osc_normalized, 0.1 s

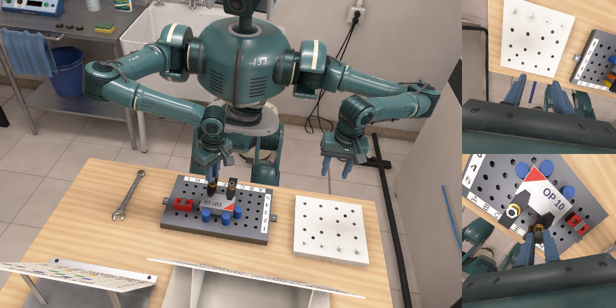R 346 -31 101, 1 -1 -100, 81 -59 1, 16. L 343 310 187, 0 0 -100, 2 -100 0, 46. Base. Camera 1059 107 874, -72 -9 -68, -16 99 5

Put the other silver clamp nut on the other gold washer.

[0.002, 0.003, -0.010, 0.000, 0.000, 0.000, 1.00, 0.000, 0.000, 0.000, 0.000, 0.000, 0.000, 0.17, 0.000, 0.000, 0.000]
